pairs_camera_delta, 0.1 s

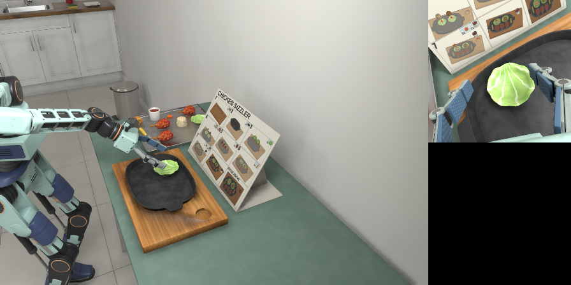R -197 53 1280, 78 47 42, 12 54 -83, 103. Base. Camera 807, -1 -85 -53

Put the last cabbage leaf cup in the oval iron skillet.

position x=+8 y=-33 z=+30 rotation rx=+0.0 ry=+0.0 rz=+0.1 | base forward=+0 left=+0 turn_left=+0.0
